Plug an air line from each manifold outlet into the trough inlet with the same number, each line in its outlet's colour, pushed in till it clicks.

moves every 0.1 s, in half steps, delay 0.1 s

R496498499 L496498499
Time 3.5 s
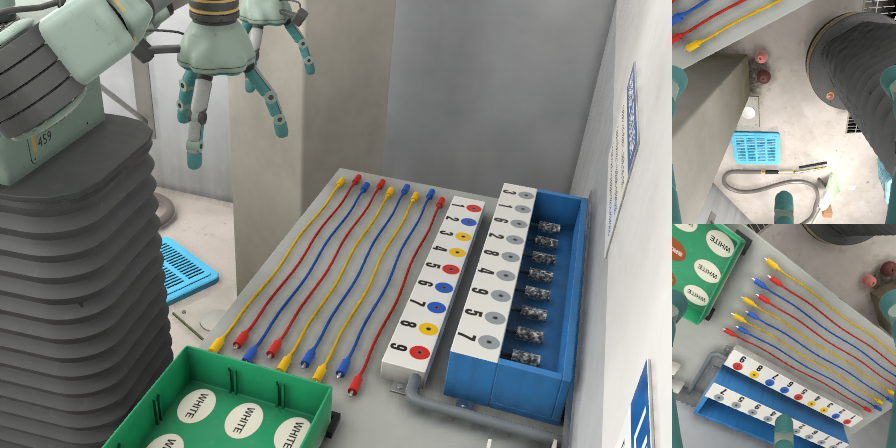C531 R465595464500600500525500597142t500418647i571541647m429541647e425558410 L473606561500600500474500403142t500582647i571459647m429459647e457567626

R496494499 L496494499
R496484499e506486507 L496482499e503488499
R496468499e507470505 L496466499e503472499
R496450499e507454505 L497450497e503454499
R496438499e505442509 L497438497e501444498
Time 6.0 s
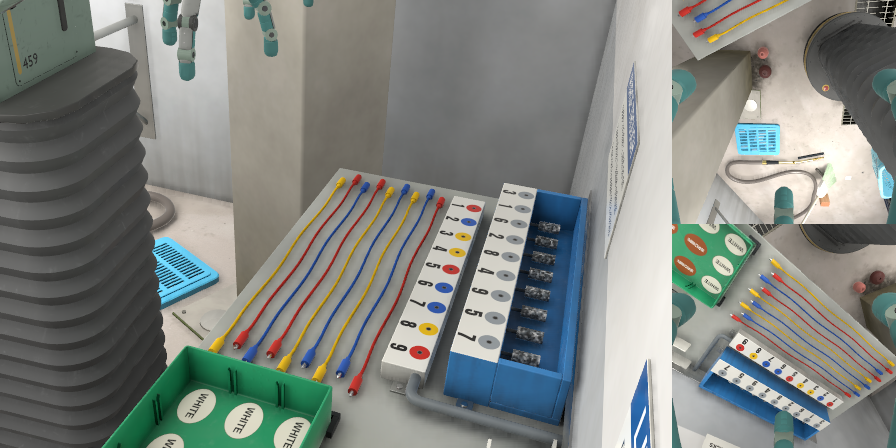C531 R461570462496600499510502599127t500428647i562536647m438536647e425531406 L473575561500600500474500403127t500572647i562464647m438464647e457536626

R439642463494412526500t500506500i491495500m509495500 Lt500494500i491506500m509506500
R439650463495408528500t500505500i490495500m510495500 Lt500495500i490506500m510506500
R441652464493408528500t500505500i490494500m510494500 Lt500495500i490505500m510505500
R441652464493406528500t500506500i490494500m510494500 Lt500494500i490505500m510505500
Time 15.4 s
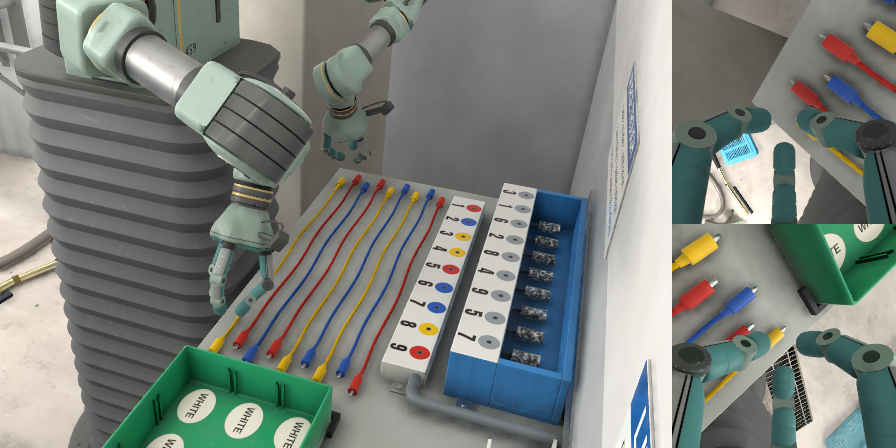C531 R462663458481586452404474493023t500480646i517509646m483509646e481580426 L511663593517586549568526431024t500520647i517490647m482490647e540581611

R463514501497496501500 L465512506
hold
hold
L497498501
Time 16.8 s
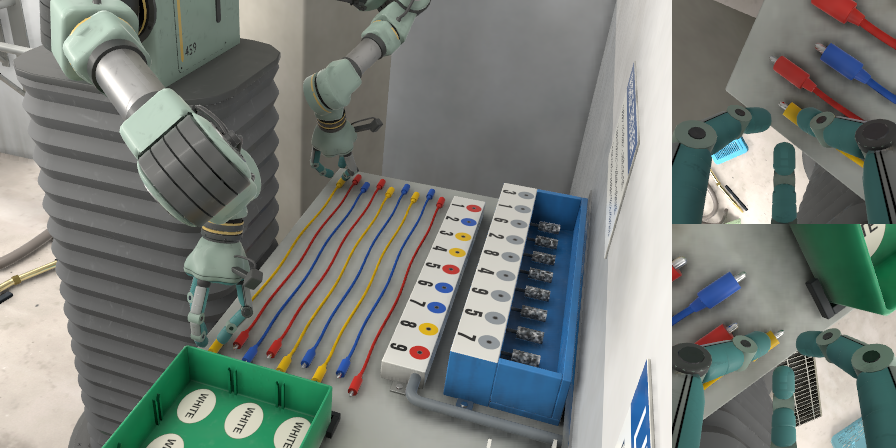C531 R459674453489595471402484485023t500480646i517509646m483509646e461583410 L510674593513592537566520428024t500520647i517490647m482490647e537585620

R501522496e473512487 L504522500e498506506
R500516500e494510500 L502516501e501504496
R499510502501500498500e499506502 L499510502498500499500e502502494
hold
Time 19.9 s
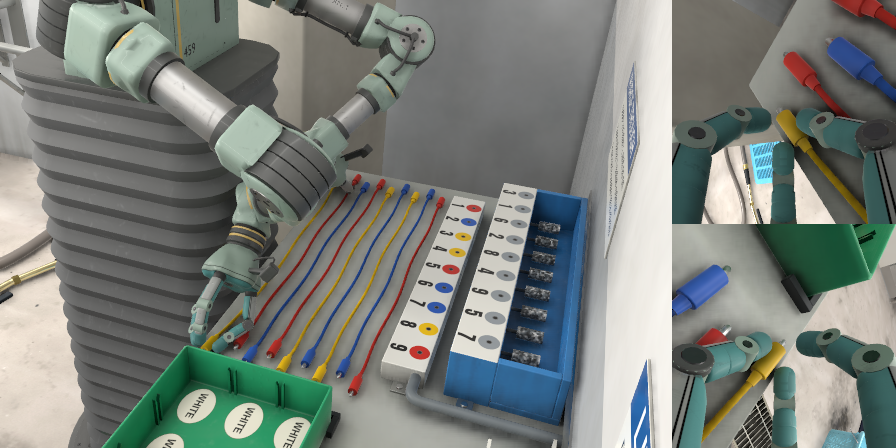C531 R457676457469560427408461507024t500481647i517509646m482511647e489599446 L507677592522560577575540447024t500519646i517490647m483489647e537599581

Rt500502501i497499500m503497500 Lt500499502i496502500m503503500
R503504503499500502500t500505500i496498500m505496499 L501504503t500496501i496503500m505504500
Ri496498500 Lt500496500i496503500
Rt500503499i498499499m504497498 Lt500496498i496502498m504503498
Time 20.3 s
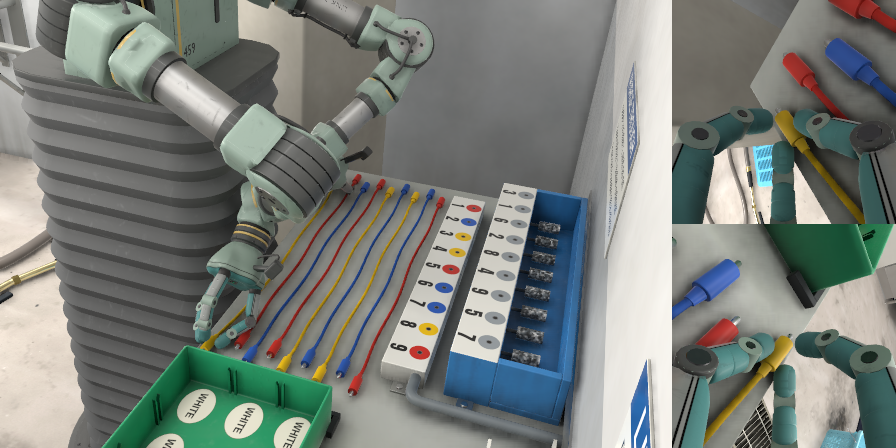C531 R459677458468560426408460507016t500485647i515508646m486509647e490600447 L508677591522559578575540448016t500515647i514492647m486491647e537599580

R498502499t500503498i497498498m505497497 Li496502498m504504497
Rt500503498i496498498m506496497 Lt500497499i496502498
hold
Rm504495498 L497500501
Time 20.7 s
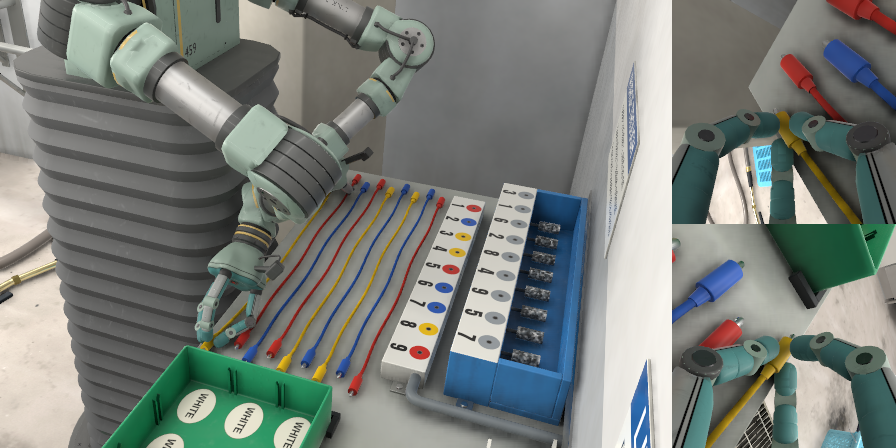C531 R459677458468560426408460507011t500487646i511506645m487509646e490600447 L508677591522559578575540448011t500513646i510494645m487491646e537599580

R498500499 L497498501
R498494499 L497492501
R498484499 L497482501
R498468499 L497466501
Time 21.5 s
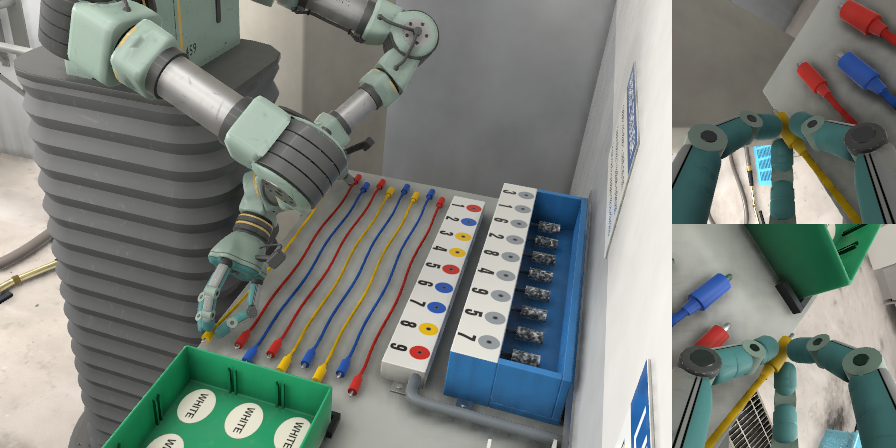C531 R461669458470560426407463508011t500486646i510506644m487509647e492592446 L510669590523560577577537448011t500513646i509495645m487491646e540591581

R607440490499514452500 L595440456472480468500
R622452485500514451500 L608450450471478465500
R628464481500514451500 L615464448470478467500
R629480478499512454500 L619480448473480470500t500497499m503505498
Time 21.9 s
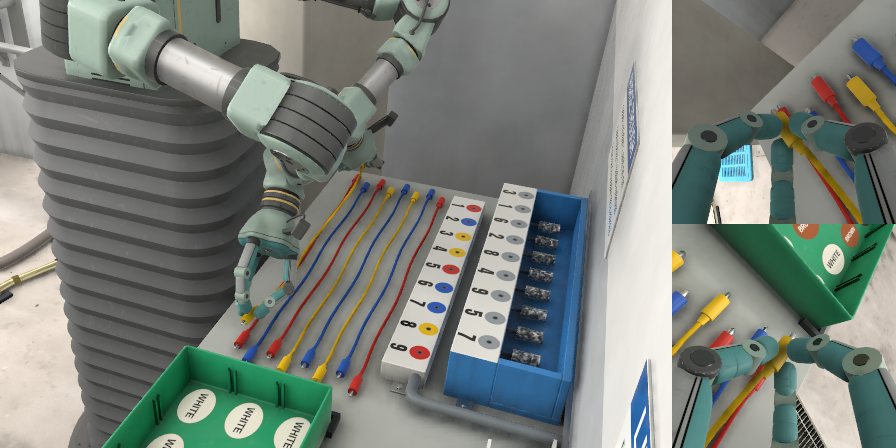C531 R480660456481567428402489515011t500486646i510506644m487509647e494578442 L526660582526567569588514454011t500513646i509495645m487491646e544577588

R631490474500510455500 L624492448475482471500
R629498471499510459500e495488490 L623498449477484472500
R626504470500508461500 L620504452477484472500
R604518470501508466500 L604516464480488475500
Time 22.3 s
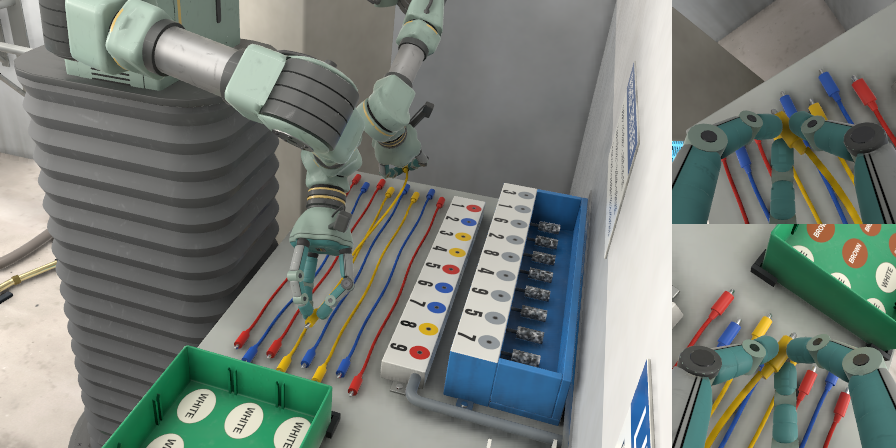C531 R503659452494570429404514522011t500486646i510506644m487509646e493574440 L548659573530572562593493464011t500513647i509495645m487491646e544573590

R581530469500506472500 L587528474484490481500e496534505
R551536473499504480500 L563534486490494487500
R532532478499502487500m504494498 L543530493493496491500
R516520487e500514504 L522518498
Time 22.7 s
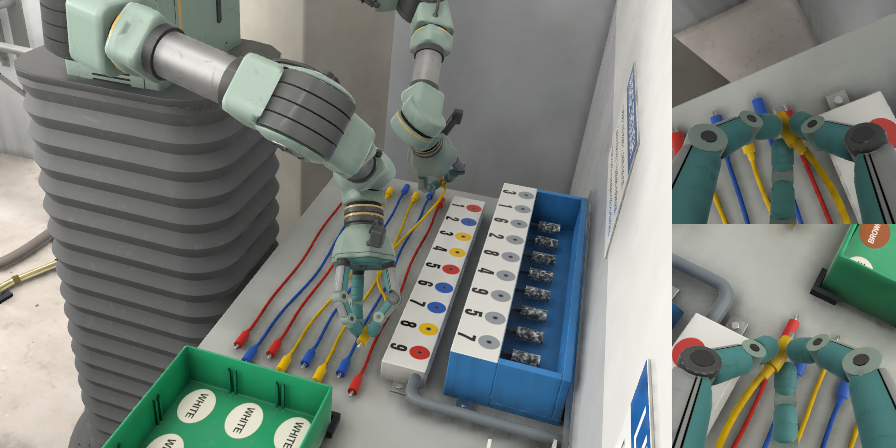C531 R517664447502570429408528526011t500486646i510506644m487509647e492579440 L563664569534574558594480471011t500513647i509495645m487491646e543578591

L509508499
R500500500
L497498501
hold
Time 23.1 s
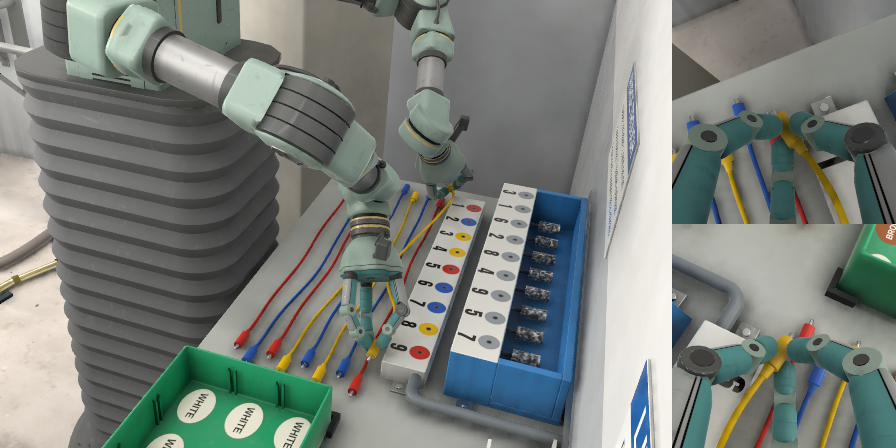C531 R519666446503570429408530526011t500486646i510506644m487508647e493579440 L565666568535574557593478471011t500513647i509495645m487491646e543579591

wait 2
R501504498 L500502500
R505508498t500502500i501501501m503495498 L503508497m502504499
R510516497 L506516496
R514520497m502496498 L510518495i501500501
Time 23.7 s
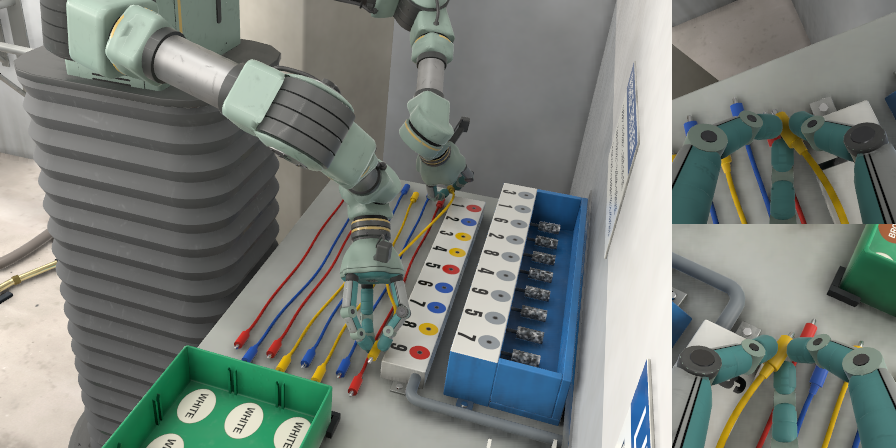C531 R520668445503570428408530526012t500485647i510506645m487508647e493580441 L566667568535575557593478471011t500513647i509495645m486491647e543581591

R512522496 L510520495498500499500
R512518496i501500500 L510518495t500498499i501499501
R510512497 L509516495m502504499
R508510497m500496499 Lt500499499m501502499
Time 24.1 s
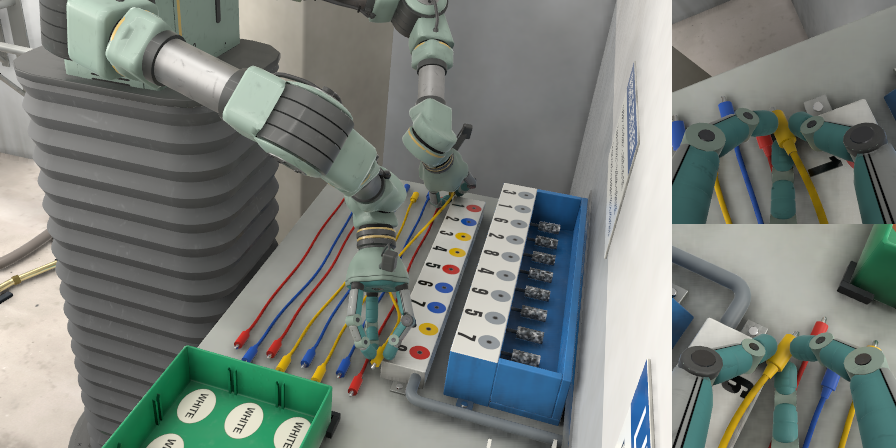C531 R522671445503570428408530526013t500486647i514508646m488507646e493583442 L568670568535575557593477472013t500511646i514492647m487493646e543583590

R499494502m500498500 L498496499i497502498m502501499
R488482504502498501500m502500499 L488484502i495503498
R482472508 L483474504m502502499
R476470506m503500499 L481468505t500499500
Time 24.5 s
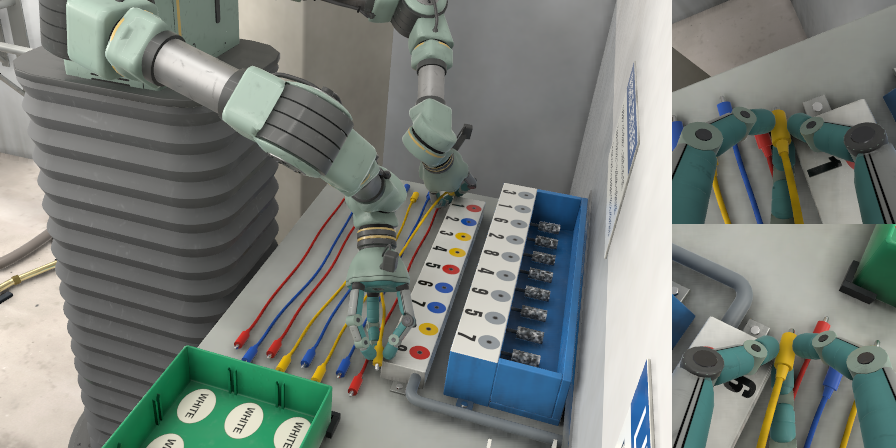C531 R521669445503570429408530526013t500487646i514508646m488506646e493581441 L567669568535575556593478471012t500512646i513493647m487493646e543582591

R481476505m503499499 L483474506
Ri497499499
hold
hold
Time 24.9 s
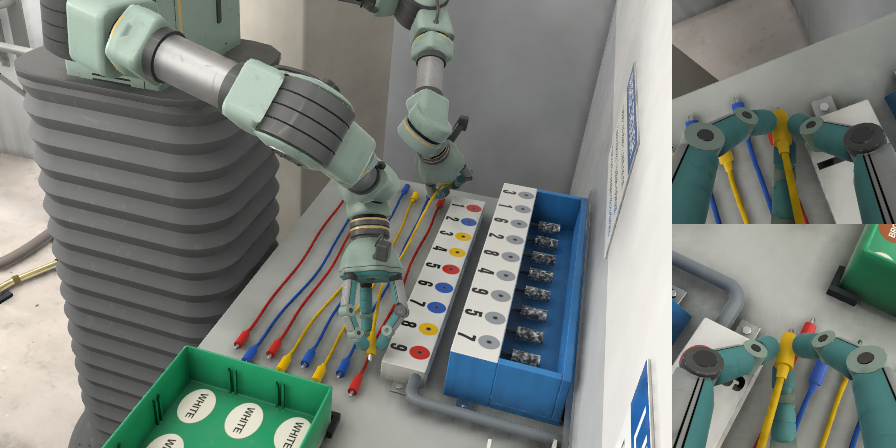C531 R519667446503570429408530526013t500487646i514508646m488506646e493579440 L565666569535575556593477471012t500512646i513493647m487493646e543579592

hold
hold
Rm502498499
R497496503 Li497501499
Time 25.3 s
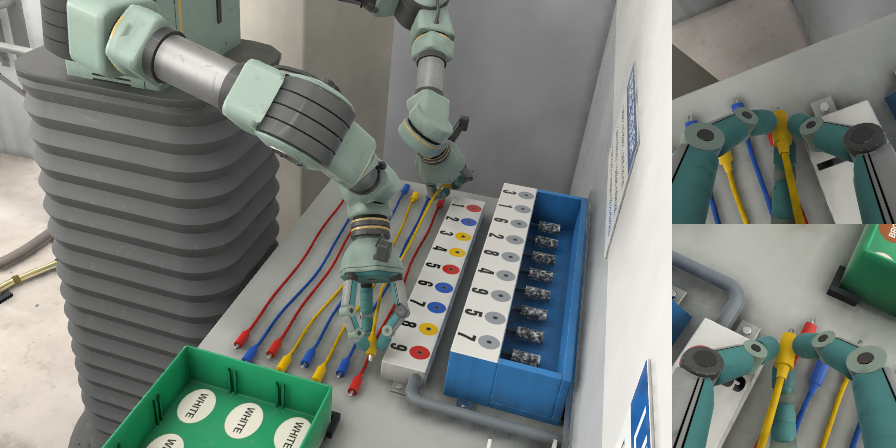C531 R519667446503570429408530526013t500487646i514508646m488506646e493579440 L565666568535575556593478471012t500512646i513493647m487493646e543579592

hold
Rt500502499 Lt500499500
Lt500500501m502500499
hold
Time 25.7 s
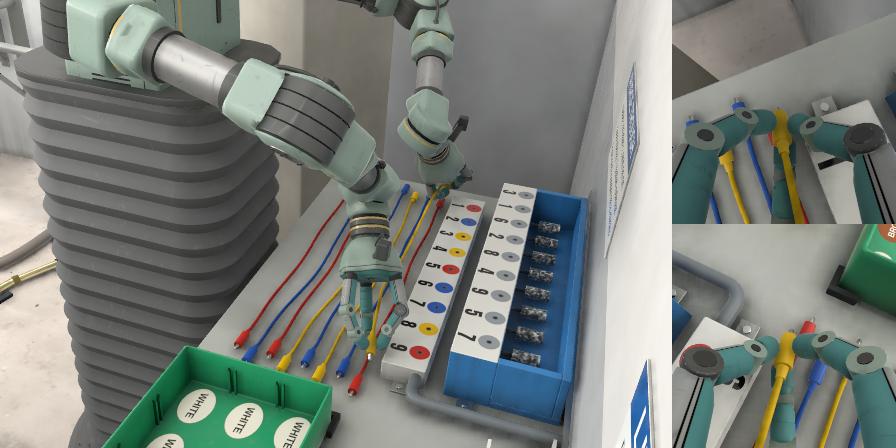C531 R519667446503570429408530526012t500487646i514508646m487506646e493579440 L565666569535575556593478471012t500512646i513493647m487493646e543579592

hold
Lt500500499i498501499
R499486502504502506500 L498486499500500506500t500499499i497501499m503501499
R502466501513504516500 L498464499500500517500
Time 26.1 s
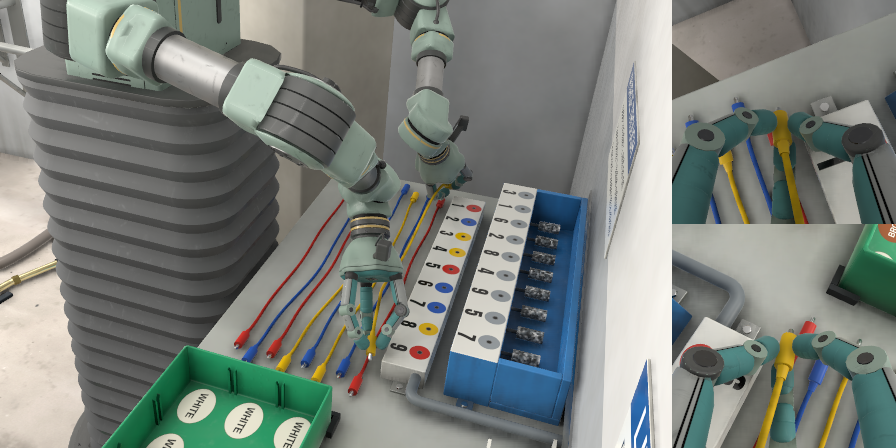C531 R519666446502571429408529526012t500487646i514508646m487506646e493579440 L565666569535575556593478471013t500512646i513493647m486493646e543579592

R508434501527508530500 L503434499498500533500i496502498
R512402503541510544500 L506404500495500552500
R517380507549514549500 L511384500493500562500
R520372508553518551500 L513374501490498563500m504501499
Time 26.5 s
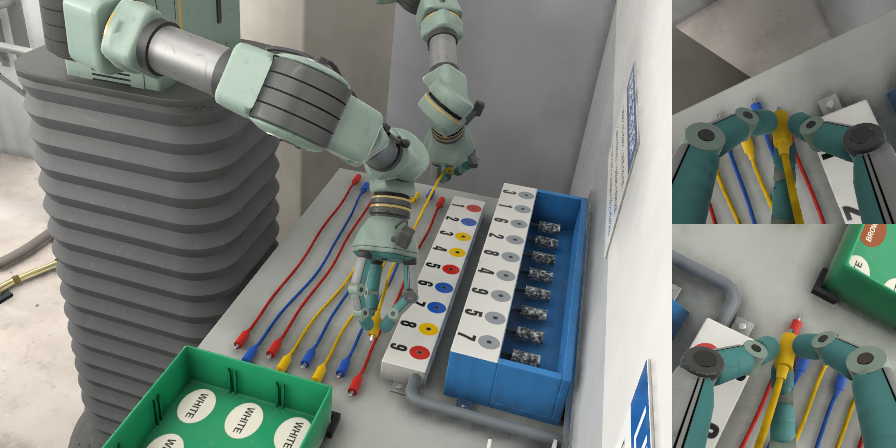C531 R521653447482581445406502534012t500487646i514508646m487506646e490568435 L566653568514583555596502471012t500512646i513493647m486493646e544568596

R530376512551528535500 L520378497485486550500
R544384515542542512500 L534384496476466527500
R555392517532556489500 L548392493471446508500
R564398517523566475500 L556396494468434494500
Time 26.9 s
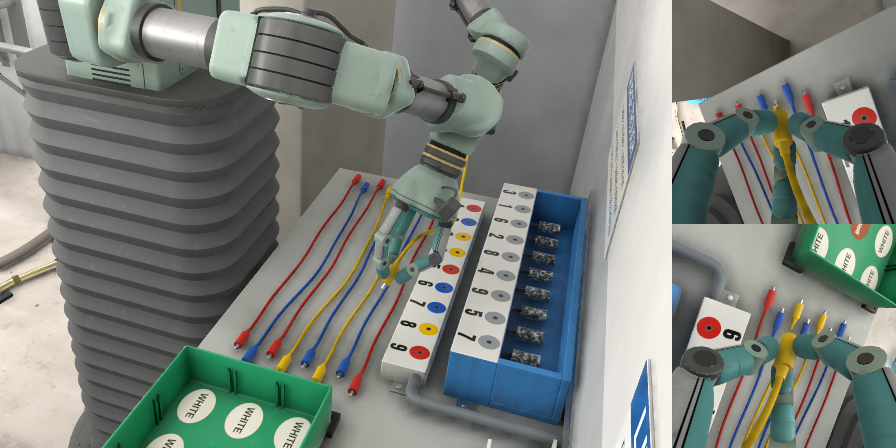C531 R528633450463589474416480551012t500487646i514508646m487506646e489557434 L571633567488589544597520485012t500512646i513493647m487493647e544557600

R567404526517568468500 L559404493466430487500
R568416540513562466500 L558416488469434481500
R567436565511550468500 L557436481472442478500
R569458594509534467500 L556458473477452476500
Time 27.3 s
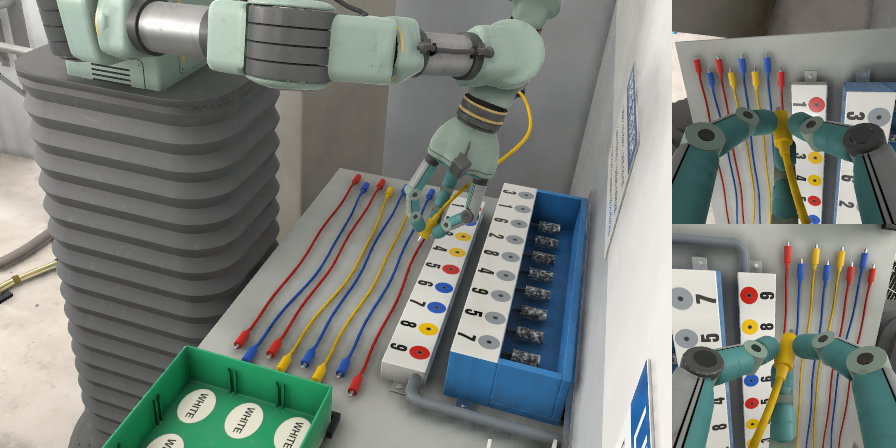C531 R540618457475597495438488577012t500487646i514508646m487506646e489553434 L581619565484597520597512521012t500512646i513493647m487493647e542553605

R569476615504522467500e536520551 L554474465480460475500
R569484626502516468500 L553484463482464474500
R565488631502514468500 L550488461482466474500
R560492631504512469500 L545492462482466474500
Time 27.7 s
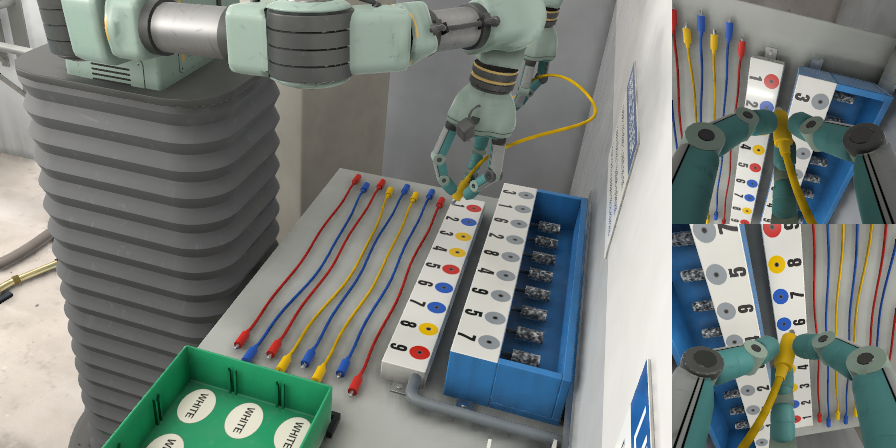C531 R553615477493600498446498584012t500487646i514508646m487506646e495556443 L591615558496600506591501542012t500512646i513493647m487493647e543554604

R550502636504510469500 L535500466484468474500
R538512638503506471500 L524512471487472473500
R529522640500502472500i499499499m503499498 L514522475489474474500
R524528642500500472500 L509528478489474474500
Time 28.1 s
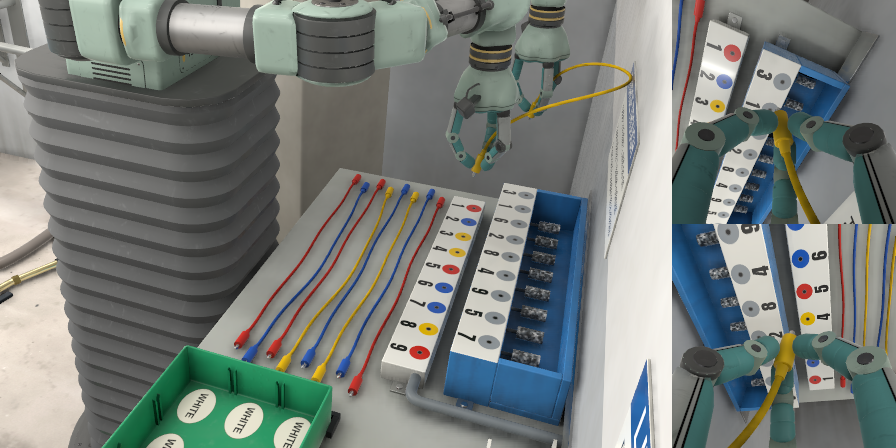C531 R562617501510599500450505587012t500487646i514508646m488505646e501560456 L598617553510599498581492558012t500512646i513493647m487493647e543558606

R521534639500500472500 L506530479488476476500t500498499e500548515
R518540630501500475500 L506534479487478478500
R514560602502500479500 L503542482489482483500
R506588567i498498499m502500500 L499554487494488489500
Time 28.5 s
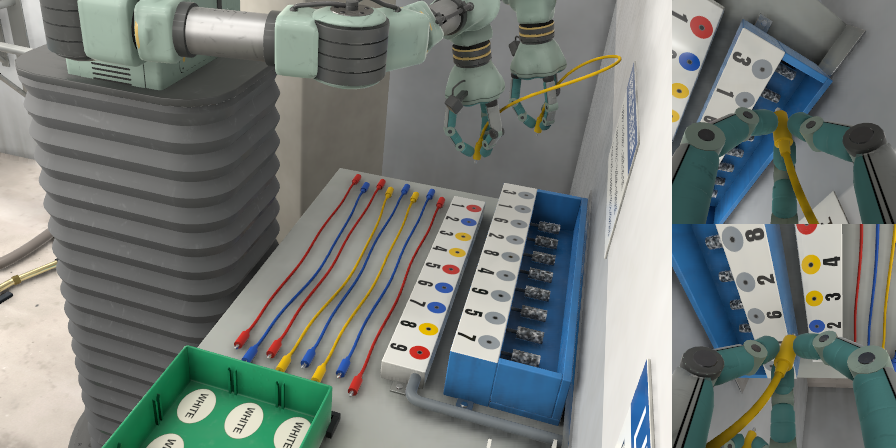C531 R566624524525597499452513587012t500487646i514508646m489505645e506567470 L600623549524597494571487569012t500512646i513493647m487493647e542566609

R500612532 L495566491m503502499
R497628512 L492572493499498497500
R497626503499500497500 L491574494
R495618502 L493574497
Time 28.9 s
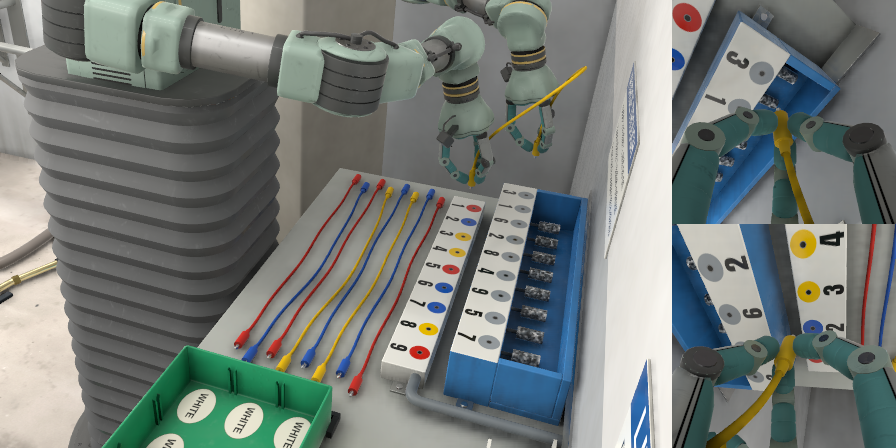C531 R567645528527596500452513587012t500487646i514508646m489506645e505581475 L599636548526596493569486571012t500512646i513493647m487494647e542574609

R495594502 L494568500
R495568502 L494556500
R496540500 L496536499
hold
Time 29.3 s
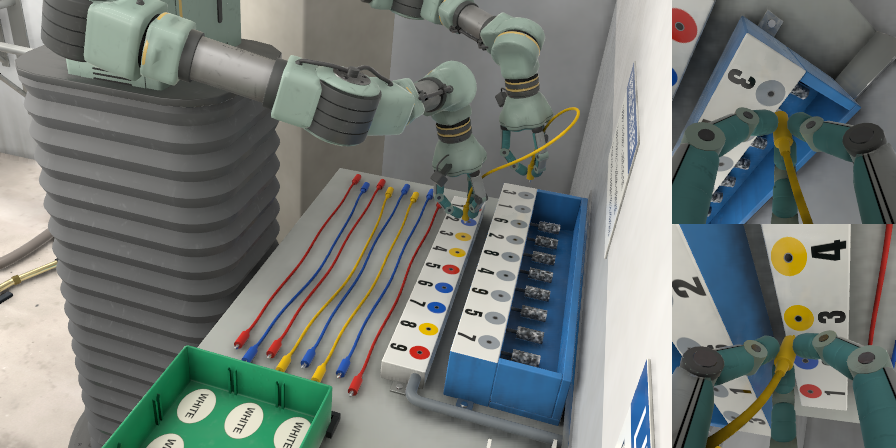C531 R567659529527596499452514587012t500487646i514508646m489506645e503590478 L599647548526596493569487571011t500512646i513493647m487494647e541580608

R497504497
L496498499
hold
R496496499
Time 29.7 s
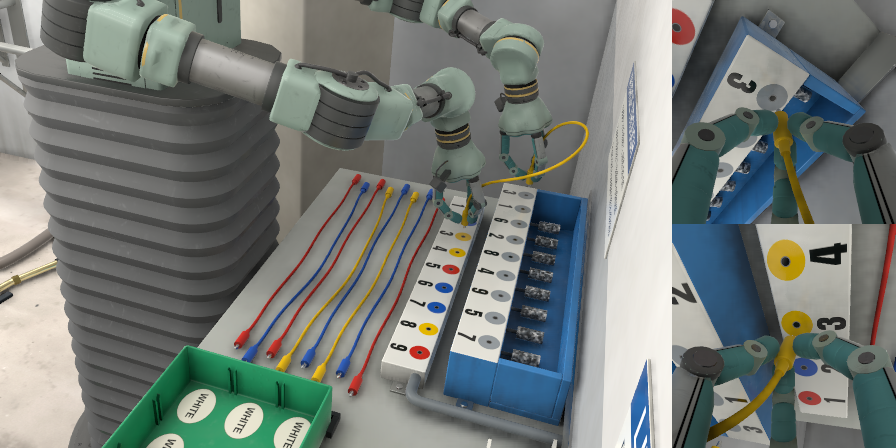C531 R567660529528596499452514587012t500487646i514508646m489506645e503590478 L599648548526596493569486571011t500512646i513493647m487494647e541581608

hold
hold
R495494496
hold
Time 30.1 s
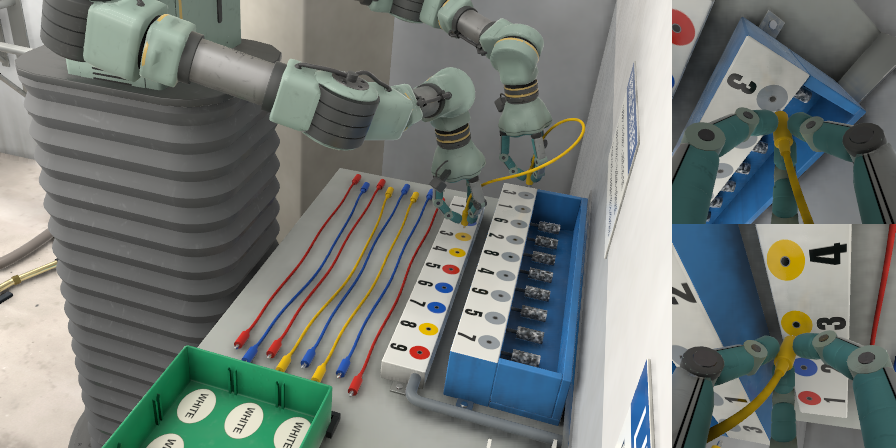C531 R567660529528596499452514587012t500487646i514508646m489506645e503590478 L599648548526596493569486571011t500512646i513493647m487494647e541581608

hold
hold
hold
R496504499 L495502502495500502500
R498510499 L494506504490500505500
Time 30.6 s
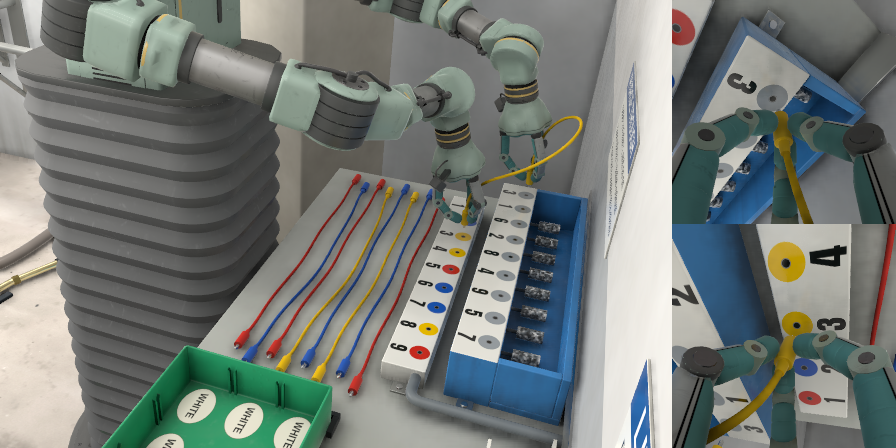C531 R567660529528596499452514587012t500487646i514508646m489506645e503590478 L599648548526596492569487571011t500512646i513493647m487494647e541581608

R498518499 L495514507487500506500
R498520499 L496516505488500504500
R496518499 L497518503492500503500
R496516499502498501500 L498514499497500503500
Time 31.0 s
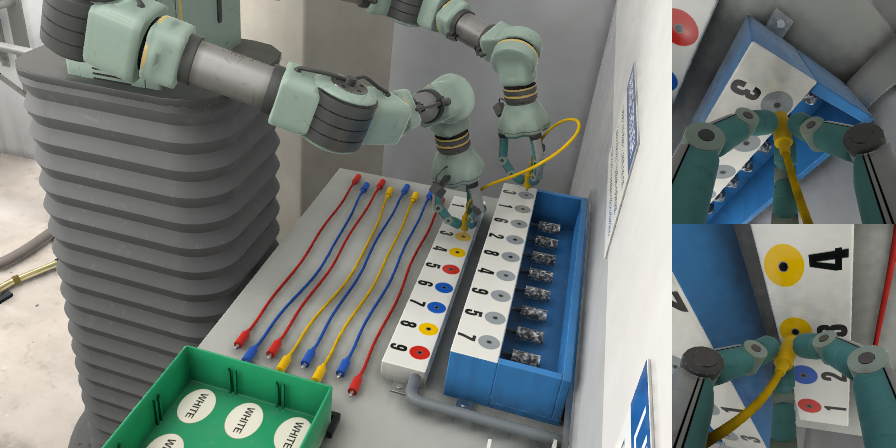C531 R567664529528596499452514587012t500487646i514508646m489506645e502593479 L599651549523596486569494572011t500512646i513493647m487494647e540584611

R498508499502498505500 L499508497503500508500
R498504499502500512500 L499502497511500515500
R500498500503500519500 L501498498516500524500
R499498502504500523500 L503498499521502530500
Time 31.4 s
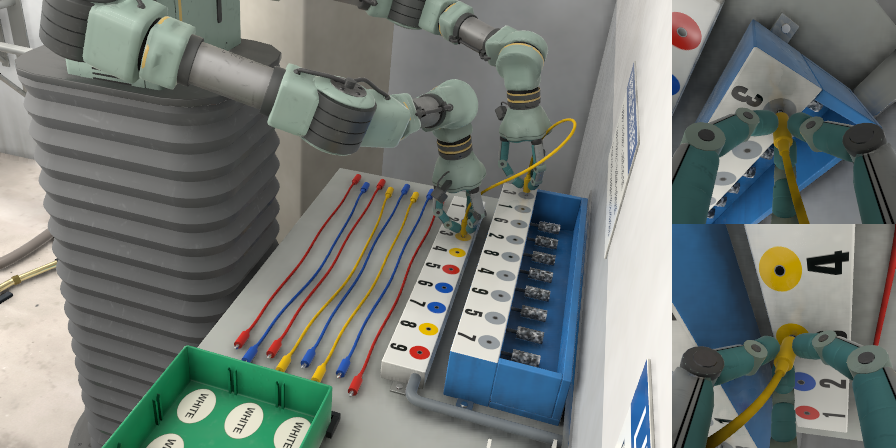C531 R567666529522598501451511587011t500487646i514508646m489506645e503593482 L599652549516598490570496572011t500512646i512493646m487494647e541583605

R500498500504498523500 L503498499519502529500
R499498502503498519500 L499496497516502524500
hold
Lt500499500i498502499m503500498
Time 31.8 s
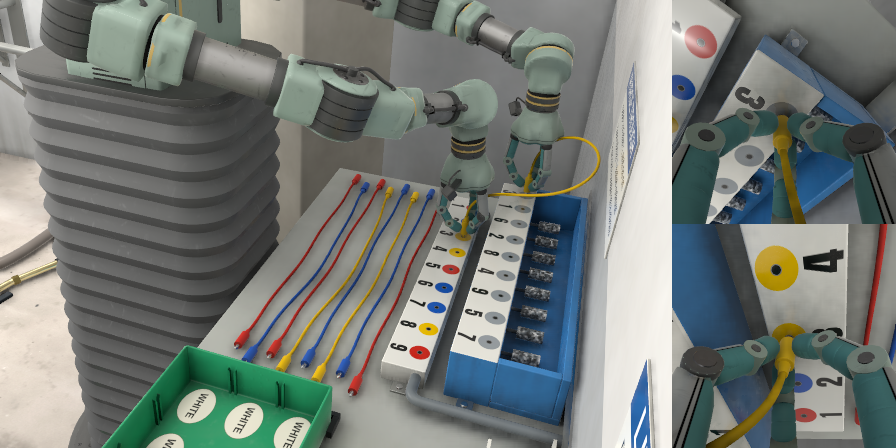C531 R567666529510599503449503586011t500487646i514507646m489506645e503591489 L599653549501600500571500571011t500512646i512493646m487494647e543580592

R494496500 L496496500
R494496500500500500500
hold
hold
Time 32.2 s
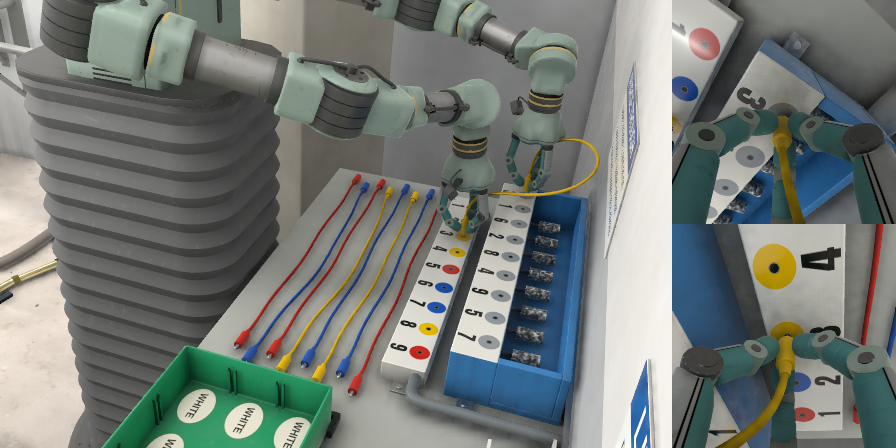C531 R567666529510599503449503586011t500487646i514507646m489506646e503591489 L599653549500600500571500571011t500512646i513494646m487493646e543580591

hold
hold
R494498498 L494496500
R493498497
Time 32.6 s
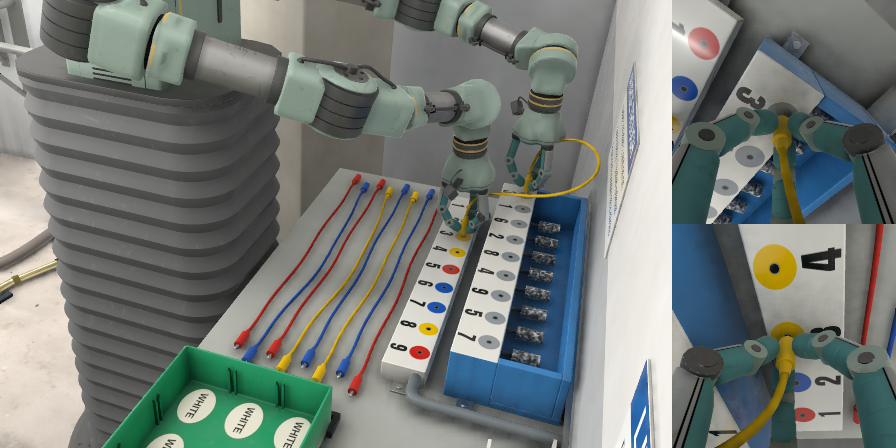C531 R567666529510599503449503586011t500487646i514507646m489506646e503591489 L599653549500600500571500571011t500512646i513494646m487493646e543580591

hold
L494496500
hold
hold
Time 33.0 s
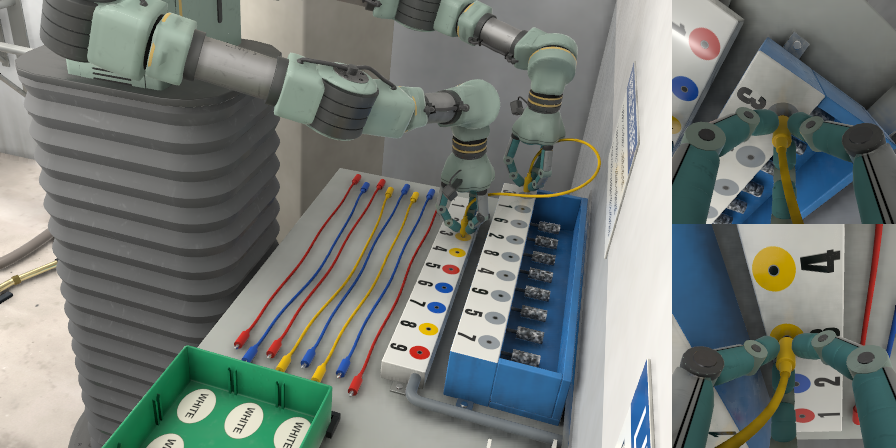C531 R567666529510599503449503586011t500487646i514507646m489506646e503591489 L599652549501600500571500571011t500512646i513494646m487493646e543580591

hold
Rt500505498i493496497m506497497 Lt500495498i493503497m507504497
R496498500t500510495i486493493m512493493 Lt500489494i486507492m514508492
Rt500515492i480489488m518490488 Lt500485491i480511487m520512487
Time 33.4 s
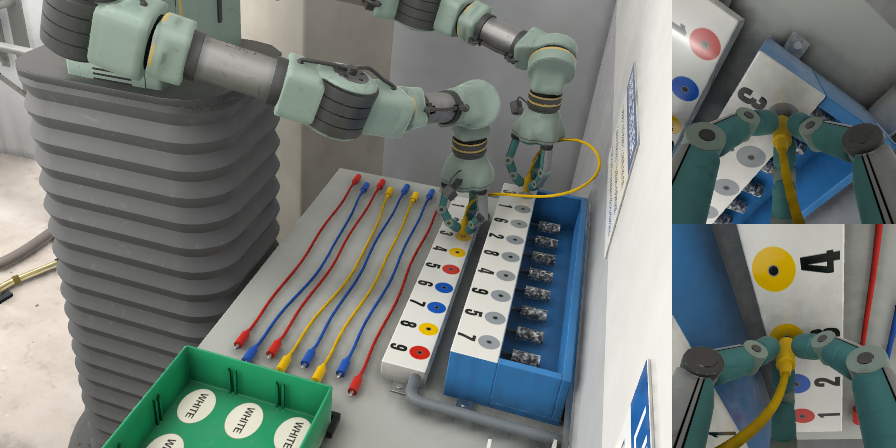C531 R567666529510599503449503586009t500488646i513507646m490505645e503591489 L599653549500600500571500571009t500511646i512494646m488494646e543580591

Rt500515492m518490488
R494498498 L496498500
R494500500 L496500500i481510488
R494504500 L496504499
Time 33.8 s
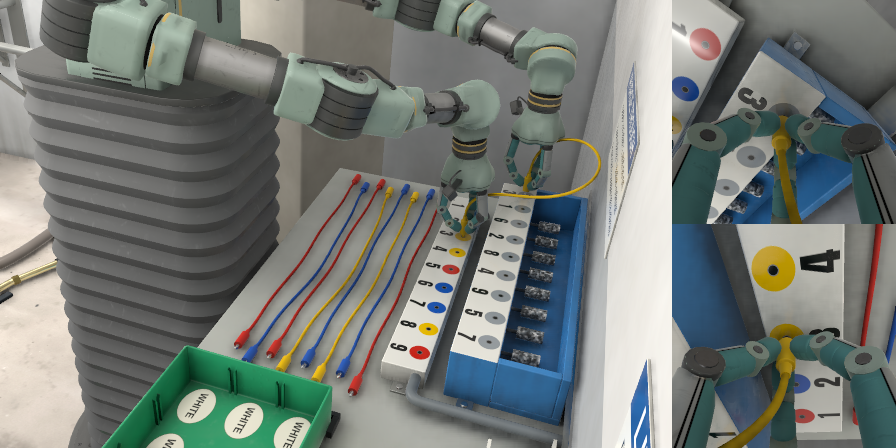C531 R567666529510599503449503586008t500489646i512507645m490505645e503591489 L599653549500600500571500571008t500510645i511495646m488494646e543580591

R496510500t500515491i480489487m519490487 L494508498
R494518500501500498500t500518490i477487485m521488485 L494516498
R494528500501500496500t500520488i475486482m524487482 L494526500t500484491i479512486m522512485
R494534498501500496500i474485481 L496532500t500482490i476513483m525513483
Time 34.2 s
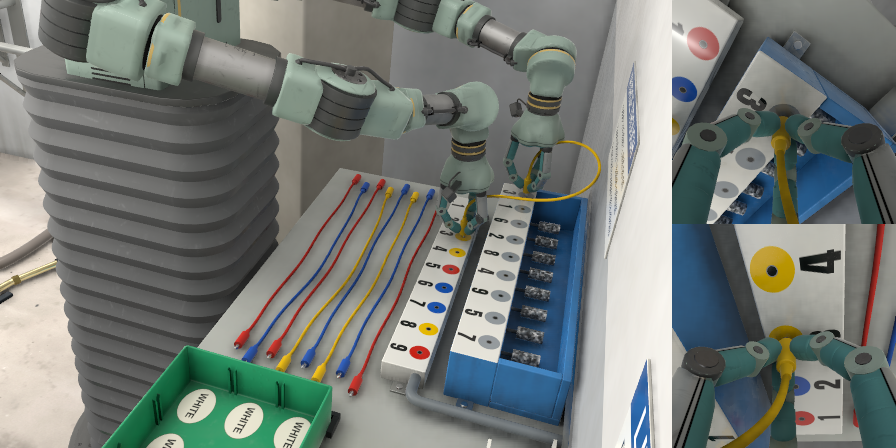C531 R567667529511599503449503586007t500489645i512507645m491505644e503592489 L599654549501600500571499571007t500510645i511495646m488495645e543581590

R496540499501500496500t500520488m525487482 L496538500t500481488i474514481m527514481
R496544499 L496542500501500503500t500480488i473514480
R496544499 L495542502
R496532499 L496530500
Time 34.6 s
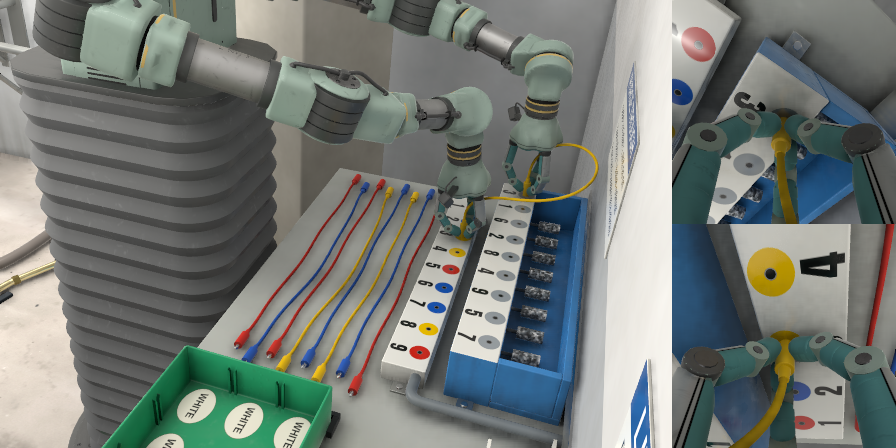C531 R567669529514599504449504586007t500489645i511506643m490503644e502594490 L599656549502600500570499571007t500509645i510495645m488495645e543583588

R494518498500500504500 L493518502
R494508498500500506500 L493508502
R494498498 L493498502
R494494498500502506500 L493494502
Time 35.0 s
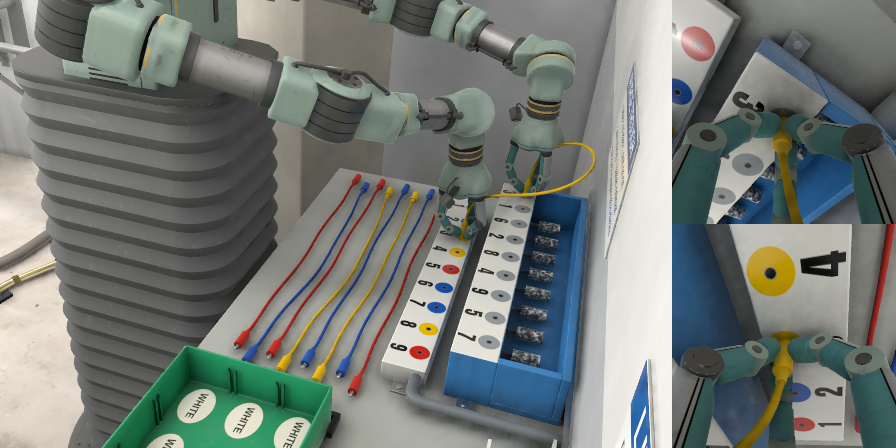C531 R567669529512599503449503586007t500488646i511506643m490503644e503594490 L599656549501600500570500571007t500510645i510495645m488495645e543582589

R494494498
hold
hold
Rt500519488i478488485m523489484
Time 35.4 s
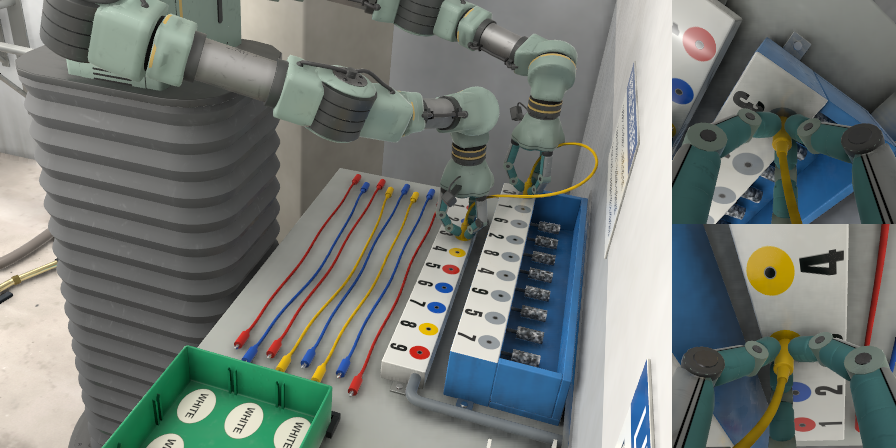C531 R567669529510599503450502586007t500488646i511506644m490504645e503593490 L599655549500600500571500571007t500510645i510495645m488495645e543582590

Rt500515492i482490490m518492489
hold
Lt500484490i478512485m523512485
Rt500511494i487493493m513495492 L493496502t500494497i491505496m509505496
Rt500501498i497499498m503501498 Lt500501500i501500500m500499500
Rt500493500i505503501m495506501 L493496502t500502500i502499500m499499500
Rt500492501i506504502m493506502 Lt500503499i503498499m498498499
Rt500492501i507504502m493506502 Lt500503499i503498499m497498499
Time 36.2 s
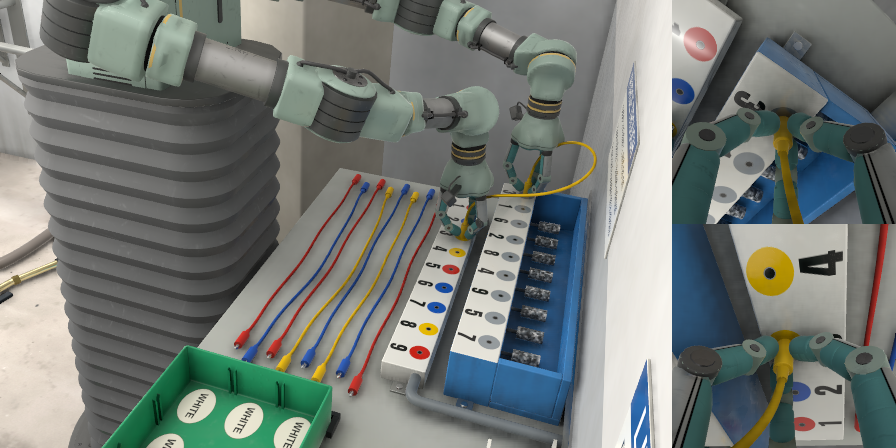C531 R567669529510599503450502586014t500484646i513507645m487507645e503593490 L599655549500600500571500571012t500513646i512494645m485494646e543582590

Rt500497500i504502501m496503501 Lt500506501i503497501m497497500
Ri501501500m499501500 Li503497501m497496500
Rt500501500 Lt500504501i503498501m499498501
R494494498i499500500 L496494499i502499501
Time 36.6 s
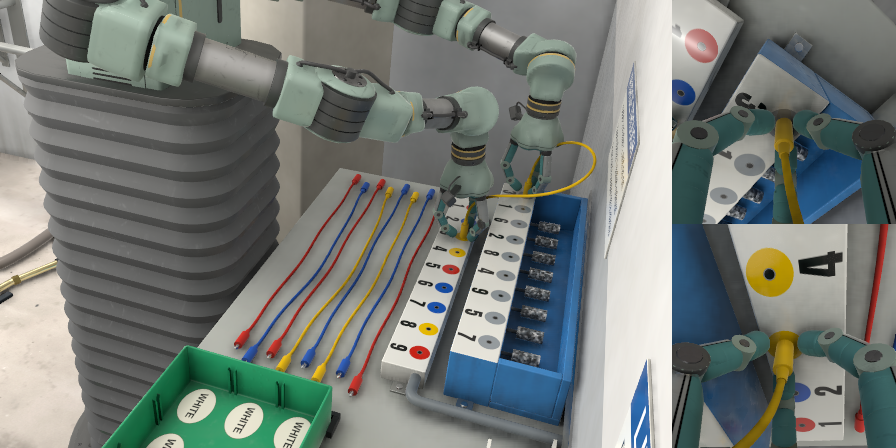C531 R567669529510599503450502586025t500479646i518510646m482510647e503593490 L599655549500600500570500571022t500518646i516491646m482491646e543582590

R494490498 L496490499i501499501
R494472498 L496472499m501500500
R496448499 L494450500
R496416499 L494418500
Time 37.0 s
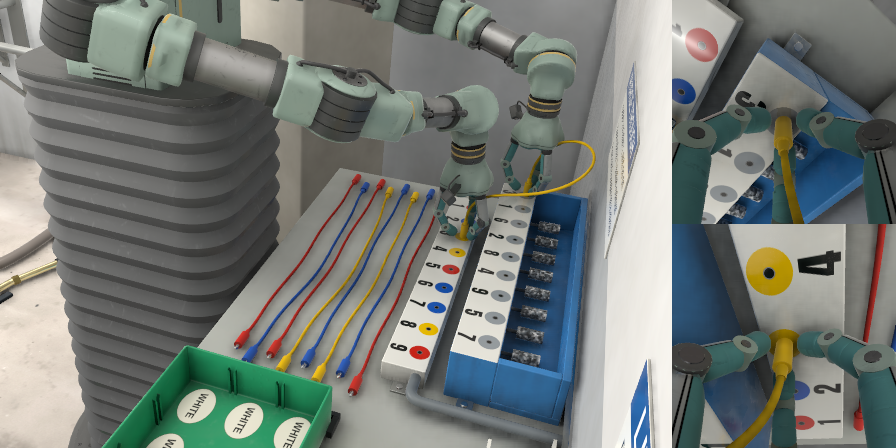C531 R567667529510599503450502586024t500480646i517510646m482510646e503591488 L599653549500600500571500571024t500519646i517490647m482490646e543580591

R494388500e514446475 L494396500
R492360499e515426472 L494374500
R490342498 L491362501
R484334498 L484358502
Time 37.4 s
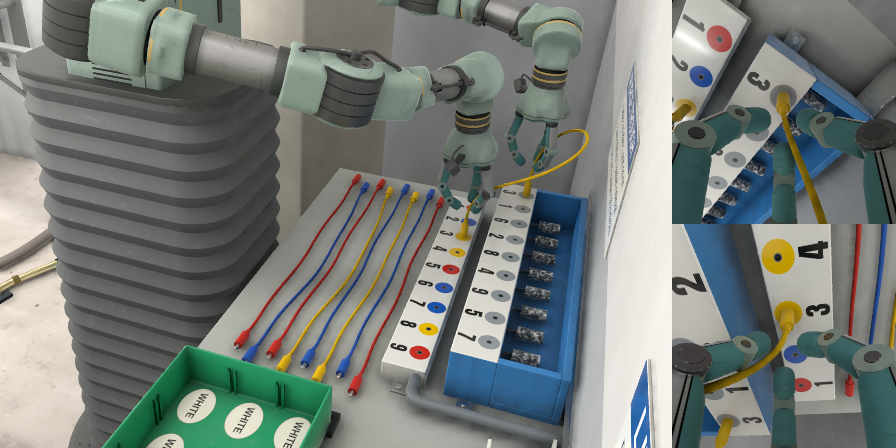C531 R567648529510599503450502586024t500480647i517510646m482510646e506579482 L599636549500600500570500571024t500519646i517490647m483490646e544568595

R472340495500498500500 L473362509
R445370487499492504500 L444386523504508501500
R418408472495486507500 L410416538507518505500
R401458452491472512500 L377462555512536507500
